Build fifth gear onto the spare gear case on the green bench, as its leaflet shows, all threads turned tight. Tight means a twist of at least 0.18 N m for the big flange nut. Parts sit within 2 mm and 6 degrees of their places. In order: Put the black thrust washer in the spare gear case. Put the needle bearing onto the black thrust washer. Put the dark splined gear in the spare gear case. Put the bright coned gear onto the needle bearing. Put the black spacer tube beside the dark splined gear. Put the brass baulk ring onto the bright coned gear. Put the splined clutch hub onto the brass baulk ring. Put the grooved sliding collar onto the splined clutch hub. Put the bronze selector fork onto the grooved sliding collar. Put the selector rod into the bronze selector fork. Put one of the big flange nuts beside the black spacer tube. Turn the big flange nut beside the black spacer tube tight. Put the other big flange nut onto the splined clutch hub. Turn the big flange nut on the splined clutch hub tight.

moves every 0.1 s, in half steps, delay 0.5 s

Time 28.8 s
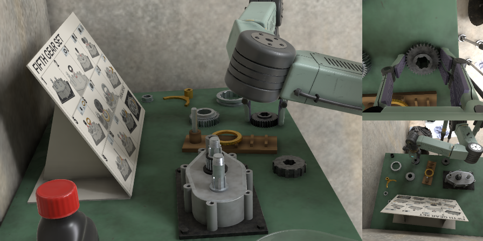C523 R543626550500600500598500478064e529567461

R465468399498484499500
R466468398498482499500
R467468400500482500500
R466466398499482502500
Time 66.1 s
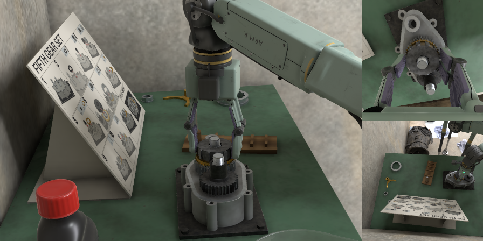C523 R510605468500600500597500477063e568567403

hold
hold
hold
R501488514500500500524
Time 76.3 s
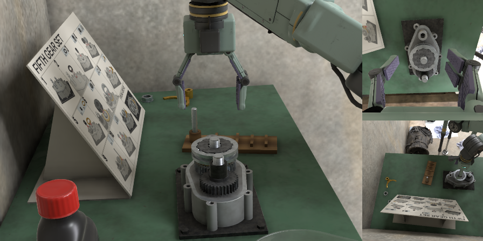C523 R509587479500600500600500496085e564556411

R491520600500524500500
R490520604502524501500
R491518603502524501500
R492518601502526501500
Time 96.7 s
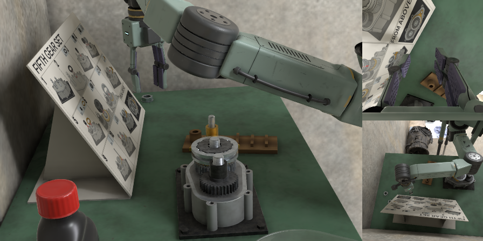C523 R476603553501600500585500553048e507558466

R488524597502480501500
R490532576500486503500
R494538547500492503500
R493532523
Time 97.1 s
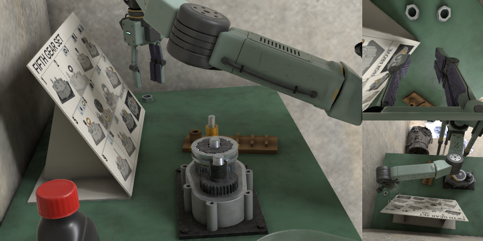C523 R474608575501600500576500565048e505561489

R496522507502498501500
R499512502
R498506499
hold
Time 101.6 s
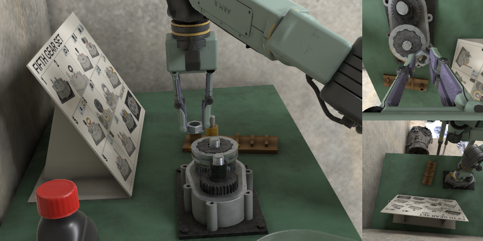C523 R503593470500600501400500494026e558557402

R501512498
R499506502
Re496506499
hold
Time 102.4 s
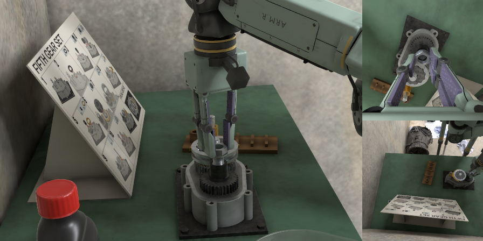C523 R511595452500600500408500460026e578559396

R502514501e507496501
R500514500
R500510500
hold
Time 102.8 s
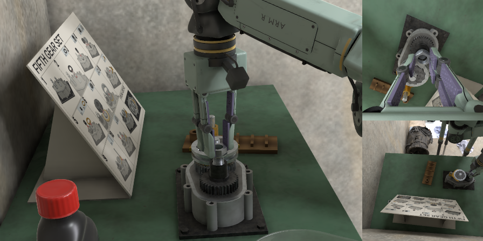C523 R511595452500600500408500460026e577560396

hold
R500506500501546498500e494514495
R500506500501594498500e485524493
R500506500500612500500e484528491
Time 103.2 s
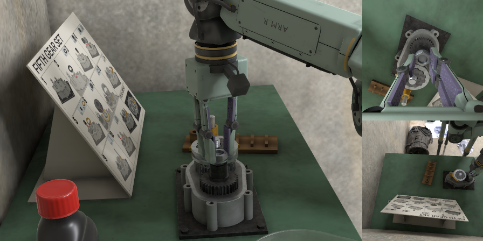C523 R511598452500600500408500461026e579559396

R500506500500614500500e491518495
R500506500501614498500e494510498
R500506500498614499500e498502499
R500506500498614499500e502496501
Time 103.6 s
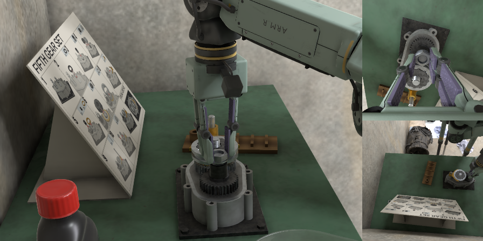C523 R511598452500600500401500483026e578560396

R500504500498616499500e498504499
R500504500498616499500e498504499
R500504500498614499500e500500500
R500504500498616499500e500498500
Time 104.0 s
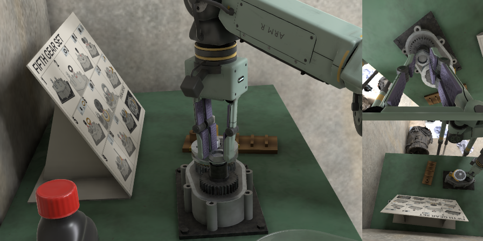C523 R511598452500600500422499562026e576563395

R500504500498616499500e502494501
R500504500498612499500e498502499
R500504500498614499500e498502499
R500504500499614502500e502498501
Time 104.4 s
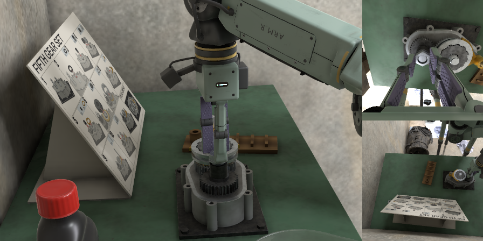C523 R511598452500600500496500600026e576563395

R500504500499614502500e503498500
R500502500498614499500e500498500
R500502500500614500500e496506499
R500502500499614502500e498504499
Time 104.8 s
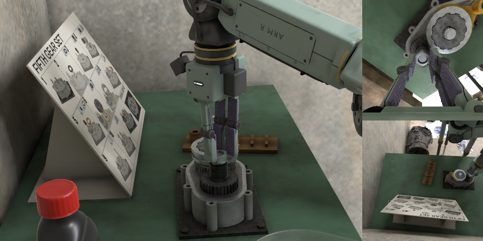C523 R511598452500600501573499568026e576563395

R500502500499614502500e503494503
R500502500500616500500e502498501
R500502500500612500500e498504499
R500502500500614500500e498504499
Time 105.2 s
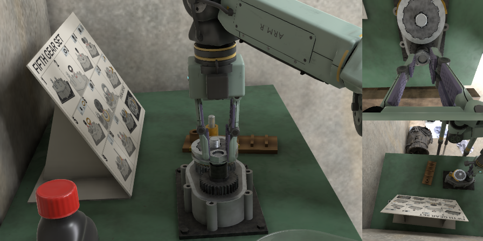C523 R511598452500600501599500490026e576563395

R500502500500612500500e500500500
R500502500500612500500e488518495
R500502500499606502500e490514497
R500500500500564500500e500500500
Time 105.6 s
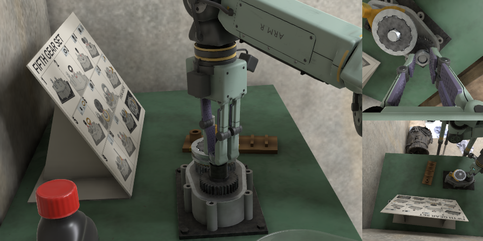C523 R511598452500600500557500418026e576563395

R500500500500522500500
hold
hold
R500500500500500500513
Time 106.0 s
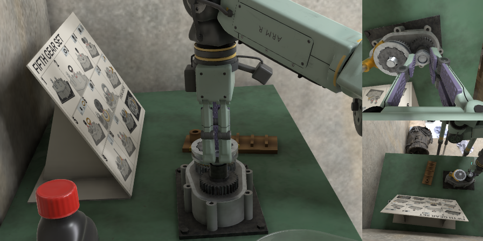C523 R511598452500600500475500403026e575565394

hold
hold
hold
R500500500500490500500
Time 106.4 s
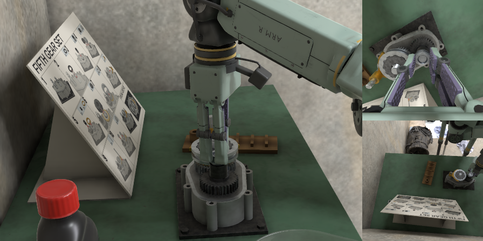C523 R511598452500600500457500410026e575565394

R500500500500450500500e519470508
R500500500500408500500e526458512
R502500501500390500500e515478507
R500500500500388500500e502498501
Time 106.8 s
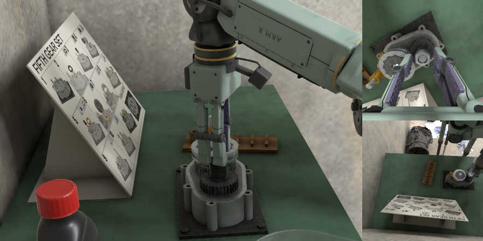C523 R511598452500600500457500410039e575565394

R498500499500386500500e502498501
R500500500500386500500e500500500
R500500500500388500500e498504499
R500500500500388500500e500500500
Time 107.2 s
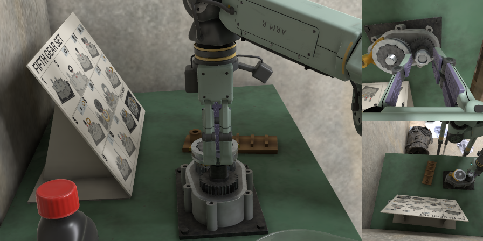C523 R511598452500600500504500400039e578560396

R500500500500384500500e503498500
R500500500499384502500e500500500
R500500500500384500500e498504499
R500500500500388500500e500498500
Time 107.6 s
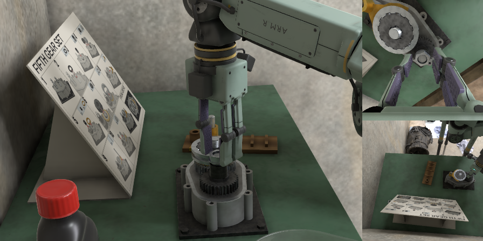C523 R511598452500600500579500438039e579559396

R500500500500386500500e500498500
R500500500500386500500e498504499
R500500500500386500500e500502500
R500500500500384500500e502498501
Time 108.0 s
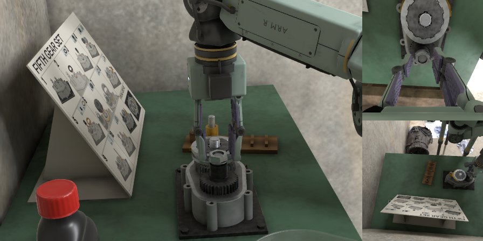C523 R511598452500600500598500521039e579559396

R500500500500386500500e500500500
R500500500500384500500e498504499
R500500500500388500500e500500500
R500498500499384502500e502496501
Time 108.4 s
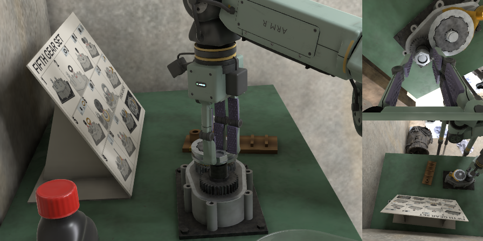C523 R511598452500600500547500588039e579559396

R500500500499386502500e500500500
R500500500500388500500e497506497
R500500500501386498500e498502499
R500500500500394500479e503494503
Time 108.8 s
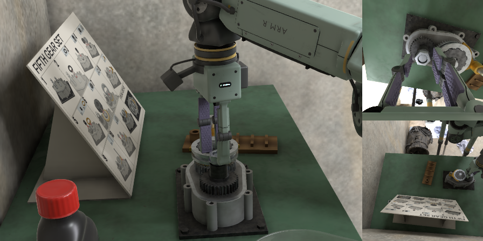C523 R511598452500600500463500593039e579559396

R500502500500432500500
hold
hold
R500500500500500500500
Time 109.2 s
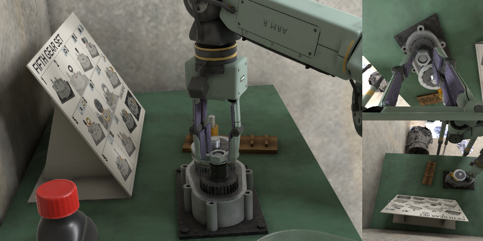C523 R511598452500600500405500532039e579559396

hold
hold
R500500500500548500500
R500500500500598500500e479534487
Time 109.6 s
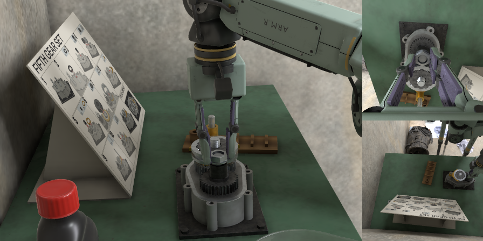C523 R511598452500600500400500491027e579558397

R500500500500616500500e485522493
R500500500500616500500e497506497
R500500500500614500500e497506497
R500500500500612500500e498504499
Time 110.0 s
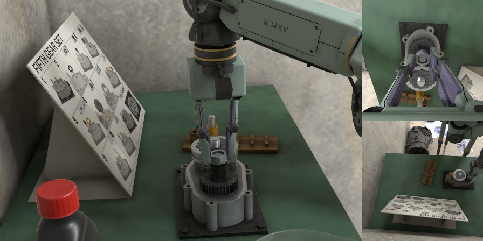C523 R511598452500600500400500495026e579558397

R500500500500614500500e504496501
R500500500500614500500e506492502
R500500500500612500500e498504499
R500500500500614500500e497506497
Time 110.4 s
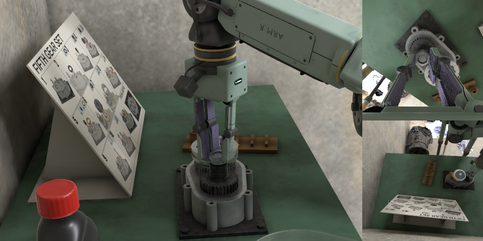C523 R511598452500600500432500573026e576563395

R500500500500616500500e502496501
R500500500500616500500e502498501
R500500500500614500500e500500500
R500500500500616500500e496506499
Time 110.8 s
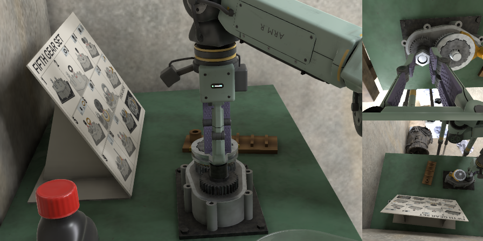C523 R511598452500600500512500599026e576563395

R500500500500616500500e497506497
R500500500500614500500e502496501
R500500500500616500500e506490502
R500500500500616500500e500500500
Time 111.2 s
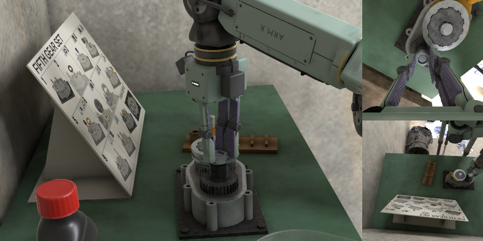C523 R511598452500600500583500555026e576563395

R500500500500612500500e498504499
R500500500500612500500e500500500
R500500500500616500500e500500500
R500500500500614500500e503498500
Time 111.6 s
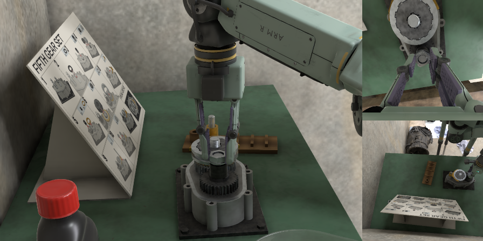C523 R511598452500600500596500471026e576563395

R500500500500614500500e493512496
R500500500500608500500e478534492
R500500500500566500500
R500500500500524500500
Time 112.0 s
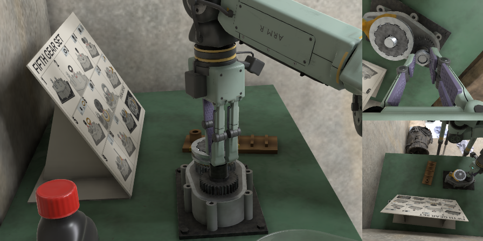C523 R511598452500600500540500408026e576563395

hold
hold
R500500500500498500513
hold
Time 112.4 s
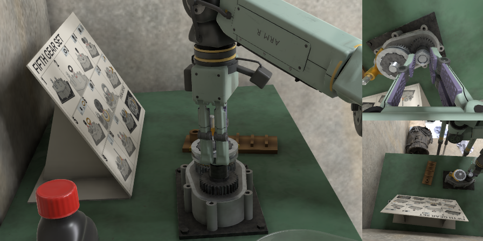C523 R511598452500600500462500408026e574567394

hold
hold
R500500500500492500500
R500500500500452500500
